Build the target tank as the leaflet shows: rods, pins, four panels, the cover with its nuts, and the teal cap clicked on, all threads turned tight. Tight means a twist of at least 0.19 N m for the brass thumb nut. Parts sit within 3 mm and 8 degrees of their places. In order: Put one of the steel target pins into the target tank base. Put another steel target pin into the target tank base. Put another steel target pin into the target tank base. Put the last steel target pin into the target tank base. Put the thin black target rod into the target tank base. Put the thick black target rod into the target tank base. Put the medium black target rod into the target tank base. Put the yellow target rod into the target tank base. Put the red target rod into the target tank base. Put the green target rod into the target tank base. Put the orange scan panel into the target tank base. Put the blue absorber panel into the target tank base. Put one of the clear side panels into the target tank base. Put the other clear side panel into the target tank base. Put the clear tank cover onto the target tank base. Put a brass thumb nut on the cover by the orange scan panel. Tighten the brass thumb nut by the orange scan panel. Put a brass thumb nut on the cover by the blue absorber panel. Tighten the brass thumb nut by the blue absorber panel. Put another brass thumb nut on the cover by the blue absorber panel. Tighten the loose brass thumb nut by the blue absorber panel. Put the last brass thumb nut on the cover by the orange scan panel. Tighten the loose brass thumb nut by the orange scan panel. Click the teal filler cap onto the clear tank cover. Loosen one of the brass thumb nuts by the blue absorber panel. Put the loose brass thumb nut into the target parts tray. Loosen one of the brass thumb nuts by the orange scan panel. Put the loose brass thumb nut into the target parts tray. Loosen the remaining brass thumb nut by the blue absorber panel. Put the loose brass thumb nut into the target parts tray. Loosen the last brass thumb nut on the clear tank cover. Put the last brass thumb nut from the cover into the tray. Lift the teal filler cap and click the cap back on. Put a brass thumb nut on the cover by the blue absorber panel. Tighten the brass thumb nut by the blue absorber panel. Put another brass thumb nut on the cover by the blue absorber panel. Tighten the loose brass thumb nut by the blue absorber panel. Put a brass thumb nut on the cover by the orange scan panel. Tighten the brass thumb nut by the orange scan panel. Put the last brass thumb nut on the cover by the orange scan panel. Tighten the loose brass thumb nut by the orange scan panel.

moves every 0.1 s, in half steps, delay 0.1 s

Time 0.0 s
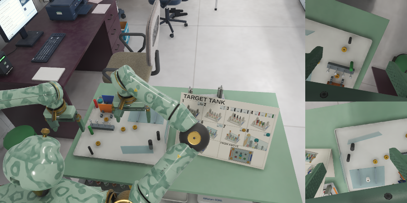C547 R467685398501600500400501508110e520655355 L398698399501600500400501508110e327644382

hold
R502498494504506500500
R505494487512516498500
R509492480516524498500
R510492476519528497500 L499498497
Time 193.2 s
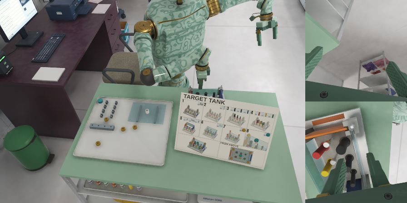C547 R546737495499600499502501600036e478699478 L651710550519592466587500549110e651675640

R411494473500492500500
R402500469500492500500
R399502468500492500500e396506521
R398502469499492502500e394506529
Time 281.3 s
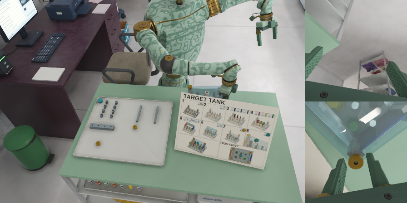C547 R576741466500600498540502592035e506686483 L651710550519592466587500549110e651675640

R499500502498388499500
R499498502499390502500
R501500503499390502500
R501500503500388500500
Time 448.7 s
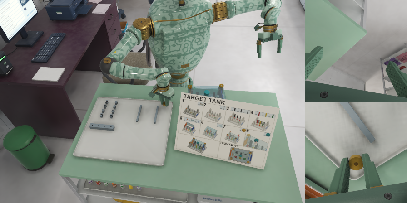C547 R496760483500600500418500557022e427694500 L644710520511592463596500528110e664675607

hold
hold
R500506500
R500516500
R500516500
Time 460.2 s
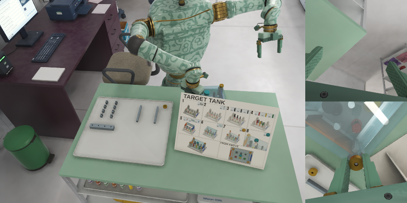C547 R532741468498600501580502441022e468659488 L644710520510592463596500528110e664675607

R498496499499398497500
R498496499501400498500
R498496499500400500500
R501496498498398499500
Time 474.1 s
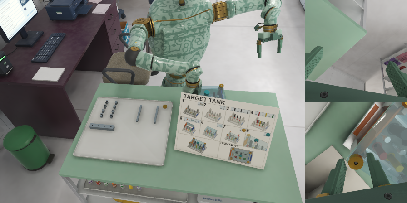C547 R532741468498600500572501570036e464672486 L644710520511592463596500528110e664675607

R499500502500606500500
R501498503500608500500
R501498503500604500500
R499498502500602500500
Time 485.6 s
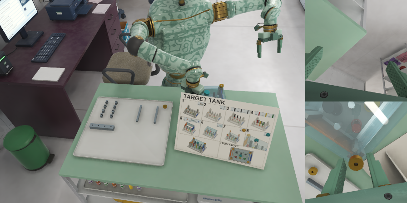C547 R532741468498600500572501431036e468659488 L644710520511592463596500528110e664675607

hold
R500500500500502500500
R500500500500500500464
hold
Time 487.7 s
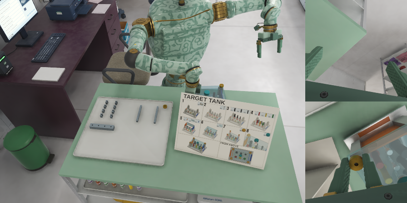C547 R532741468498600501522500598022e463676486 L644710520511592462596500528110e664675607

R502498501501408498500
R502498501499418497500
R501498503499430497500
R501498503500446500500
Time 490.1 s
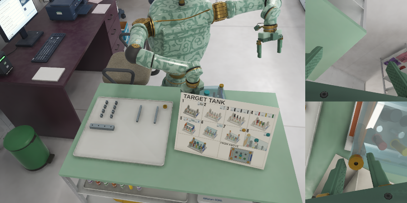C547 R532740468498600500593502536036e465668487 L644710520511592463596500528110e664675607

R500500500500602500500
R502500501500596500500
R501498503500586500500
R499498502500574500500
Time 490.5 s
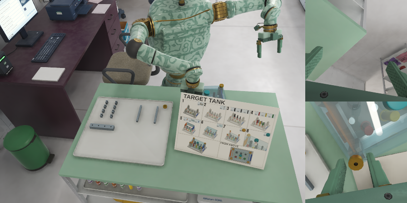C547 R532740468498600500592502462036e467662488 L644710520511592463596500528110e664675607

R499498502500554500500
R500500500500536500500
R500500500500518500500
hold
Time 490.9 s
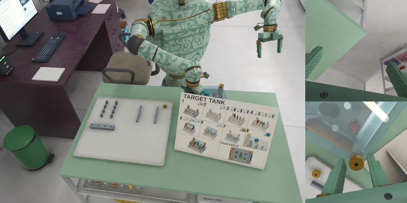C547 R532740468498600500568501426036e469658489 L644710520511592463596500528110e664675607

hold
R499498502500500500464
hold
hold
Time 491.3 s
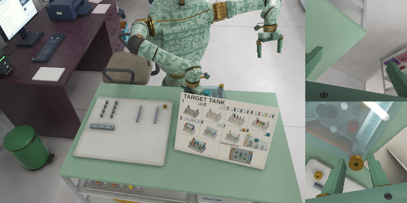C547 R532740468498600500566501424035e469658489 L644710520511592463596500528110e664675607

hold
R500498500500492500500
R498498499500458500500
R496498498501420498500
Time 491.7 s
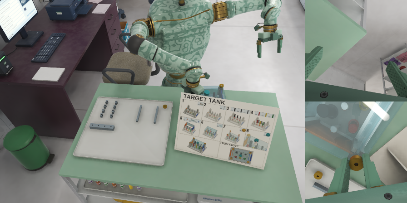C547 R532740468498600500567502426022e469658489 L644710520511592463596500528110e664675607

R496498498501402498500
R498498499498400499500
R499498497498398499500
R499498497498398499500
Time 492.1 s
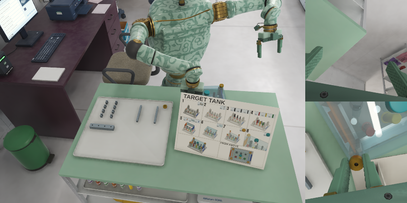C547 R532740468498600501599502483022e466664487 L644710520510592462596500528110e664675607

R499498497498400499500
R499498497499400497500
R501498498499400497500
R501498498498400499500
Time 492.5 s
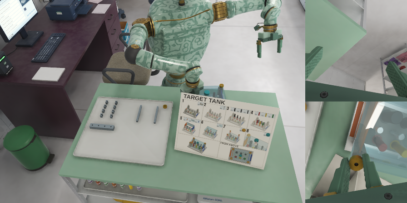C547 R532740468498600501583501555022e464671486 L644710520510592462596500528110e664675607

R501498498498400499500
R501498498501398498500
R502498501501400498500
R502498501499402497500
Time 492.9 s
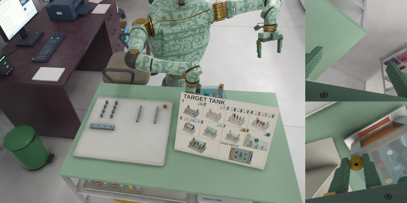C547 R532740468498600501522500597022e463677486 L644710520510592462596500528110e664675607

R502498501499408497500
R502498501499416497500
R502498501498430499500
R501498503500448500500
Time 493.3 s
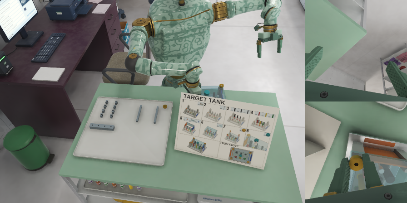C547 R532740468498600501455499589022e462682486 L644710520511592463596500528110e664675607

R501498503501470498500
hold
hold
R501498503500500500514
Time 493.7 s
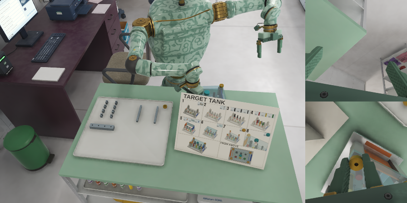C547 R532740468498600501434498575022e462684486 L644710520511592463596500528110e664675607

hold
R501498503
hold
R499500502500508500500
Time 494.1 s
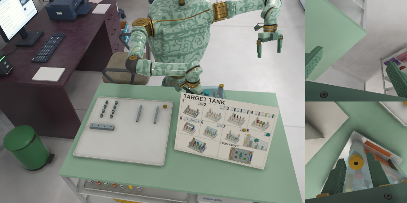C547 R532740468498600501434498575036e463684486 L644710520511592462596500528110e664675607

R499500502500546500500
R500498500500586500500
R500498500500604500500
R499498502500606500500
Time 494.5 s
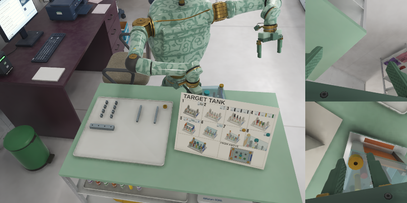C547 R532740468499600500462499593036e463682486 L644710520511592463596500528110e664675607

R499498502500606500500
R500498500502600501500
R500498500502588501500
R500498500500574500500
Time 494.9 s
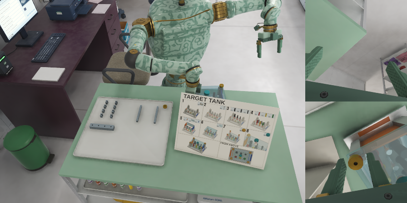C547 R532740468498600500538500593036e463675486 L644710520511592463596500528110e664675607

R499500502500556500500
R499498502500538500500
R499500502500518500500
hold
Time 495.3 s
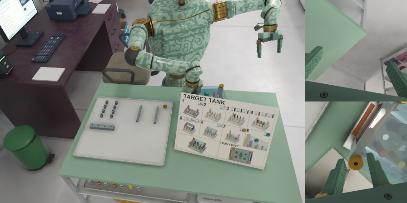C547 R532740468498600500574501567036e464672486 L644710520511592463596500528110e664675607

R500498500500500500500
R500498500500500500464
hold
hold
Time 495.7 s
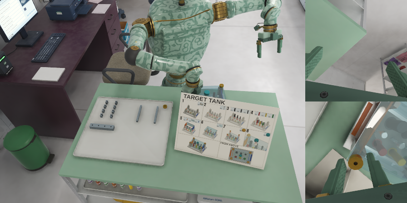C547 R532740468498600500575501566029e464672486 L644710520511592463596500528110e664675607

hold
R499500502500492500500
R499498502500458500500
R499498502501422498500
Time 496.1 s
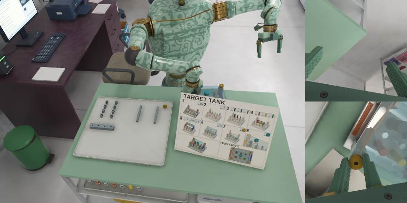C547 R532740468498600500574501567022e464672486 L644710520511592463596500528110e664675607

R499498502501404498500
R499498502500400500500
R499498502500408500500
R499498502501418498500
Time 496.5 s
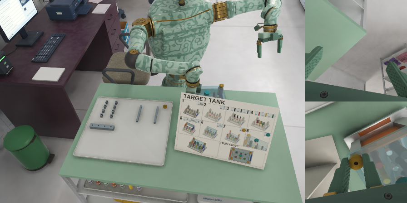C547 R532740468498600501518500598022e463677486 L644710520510592463596500528110e664675607

R499498502499432497500
R499498502498448499500
R500498500500470500500
R500496500
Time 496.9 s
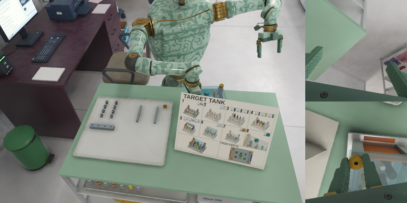C547 R532740468499600500467500594022e462681486 L644710520511592462596500528110e664675607

hold
hold
R499498502
hold
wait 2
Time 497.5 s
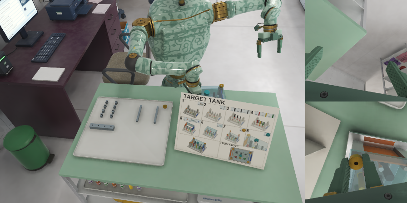C547 R532740468499600501462499593022e462681486 L644710520511592463596500528110e664675607

R500486500
R499472502
R496462505500506500500
R491462511500512500500
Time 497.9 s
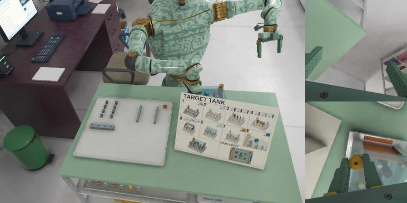C547 R532736468499600501463499593022e462680486 L644710520511592463596500528110e664675607

R479476524500516500500
R465492537500520500500
R439498546502526501500
R418498545502530501500
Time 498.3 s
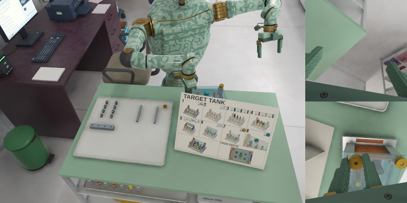C547 R526732474499600500476500597022e457675487 L644710520510592463596500528110e664675607

R403500524502532501500
R399500498502534501500
R404502474502532501500
R419506461500530500500
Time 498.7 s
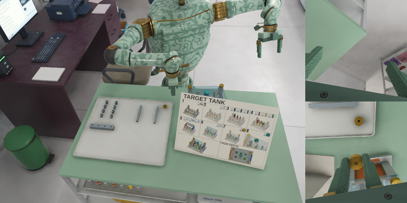C547 R506731477500600501500499600022e438673493 L644710520510592462596501528110e664675607

R440526463500528500500
R458548471499526502500
R478570484499526502500
R493584495500528500500
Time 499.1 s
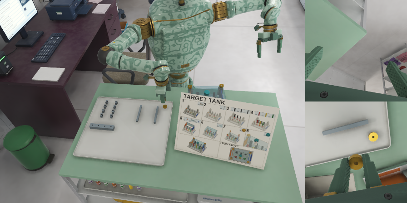C547 R494739470499600501520499598022e428677498 L644710520510592462596500528110e664675607

R500588500498526499500
R502582501498522499500
R502564501
R500542500
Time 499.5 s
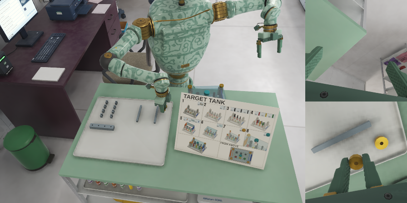C547 R494757470499600501537500593022e429685497 L644710520511592463596500528110e664675607

R500520500
hold
hold
hold
R499508502
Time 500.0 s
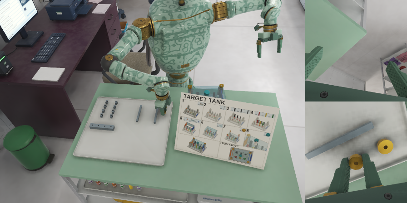C547 R494761470500600500537500593022e429688497 L644710520511592462596500528110e664675607

R499516502
R500514500
R500508500
R500504500
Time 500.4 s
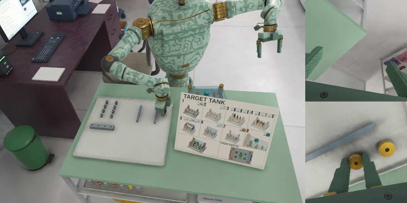C547 R494764470500600500537500593022e430689497 L644710520511592463596500528110e664675607

R500502500500502500516
hold
hold
hold
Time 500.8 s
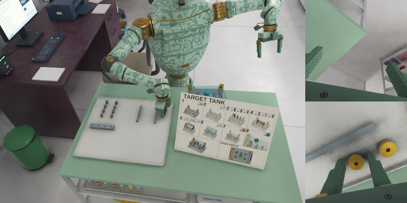C547 R494765470500600500538500593038e430690497 L644710520511592463596500528110e664675607

R501496503
R499484502
R499468502
R499444502500508500500
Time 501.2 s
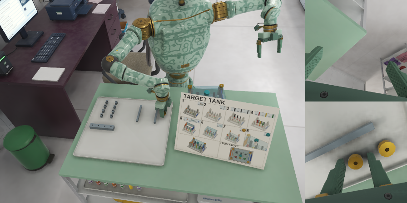C547 R494763470500600500538500593038e430689497 L644710520511592463596500528110e664675607

R499422502500516500500
R500410500500522500500e492446503
R503408503500524500500
R518412508502526501500
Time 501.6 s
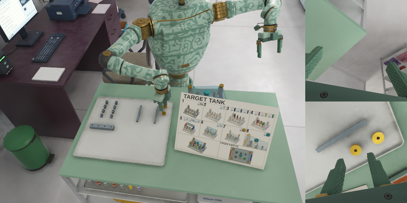C547 R494748470500600500547500588038e428681498 L644710520511592462596500528110e664675607

R538424514503526499500
R561452520502524501500
R580476526502524501500
R590492528502526501500
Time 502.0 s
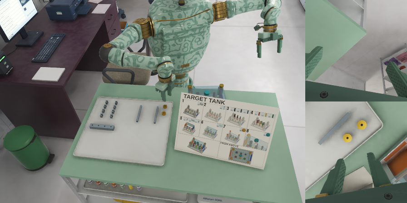C547 R502733472500600500563500578038e433671495 L643710520511592463596500528110e664675607

R594498529501528498500
R594498529501526498500
R594498529501526498500
R596500530500528500500
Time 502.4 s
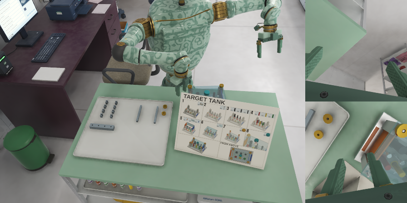C547 R522732478500600500577500564038e451667489 L644710520511592463596500528110e664675607

R596500530500528500500
R594498529501526498500
R593498531501526498500
R594500529501526498500
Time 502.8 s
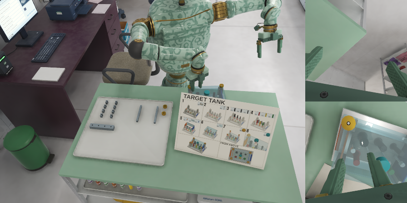C547 R543732484499600500589501546038e472663487 L644710520511592463596500528110e664675607

R594500529501526498500
R594500529501526498500
R590498528499526497500
R577498524499522497500
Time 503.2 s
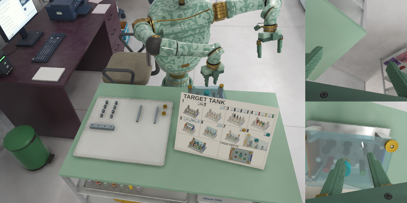C547 R563732491499600501596501528038e492662491 L644710520511592463596500528110e664675607

R559502519501518498500
R538510512501512498500
R520516504499508497500
R506512501498504499500
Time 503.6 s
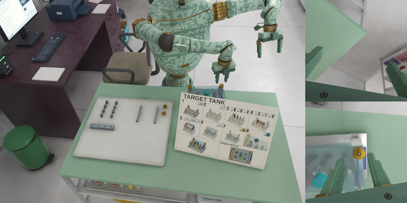C547 R576733495499600501599500514038e505662496 L644710520511592463596500528110e664675607

R500504500500502500500
hold
hold
R500508500
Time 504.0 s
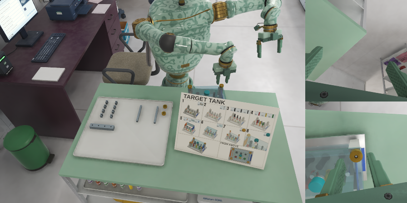C547 R577735495500600500599500512038e506663497 L644710520511592462596500528110e664675607

R500518500499500502500
R500522500
R499520502
R499518502
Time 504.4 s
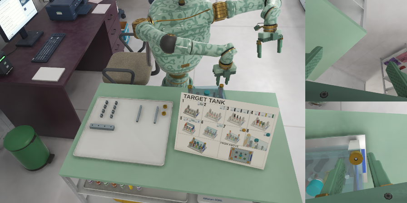C547 R577738495499600500599501512038e507665497 L644710520511592463596500528110e664675607

R500514500
R500508500
hold
hold
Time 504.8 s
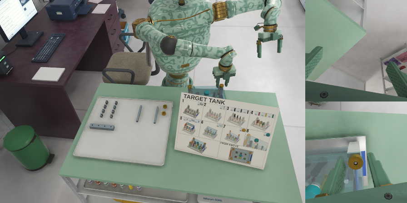C547 R577741495499600500599501512038e508667496 L644710520511592463596500528110e664675607

R498498499498500499462
hold
hold
R499500502
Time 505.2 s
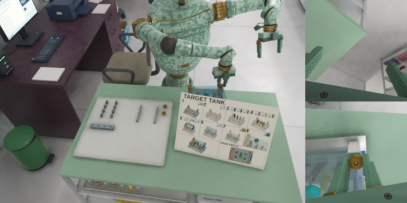C547 R577741495499600499599501512022e507667496 L644710520511592462596500528110e664675607

R499500502500492500500
R499500502500454500500
R499500502500412500500
R499500502500392500500
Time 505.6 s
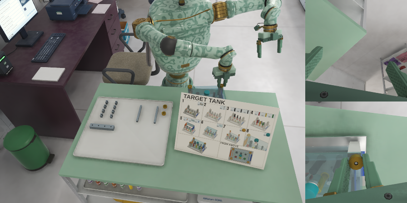C547 R577741495499600499597501525022e507668496 L644710520510592462596500528110e664675607

R499500502500388500500
R499500502500388500500
R499498502500390500500
R499498502500390500500
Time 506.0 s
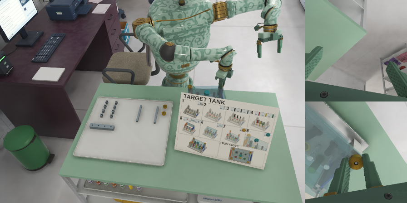C547 R577741495499600499547501588022e506676494 L644710520510592463596500528110e664675607

R499498502500388500500
R499498502501390498500
R499498502501390498500
R499498502498390499500
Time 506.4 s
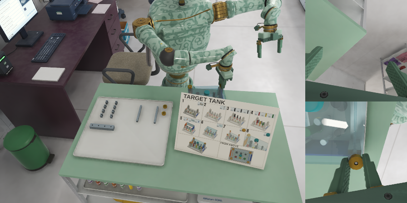C547 R577741495499600500467500595022e505683494 L644710520510592463596500528110e664675607

R499498502498388499500
R499498502500388500500
R499498502501390498500
R499498502501390498500
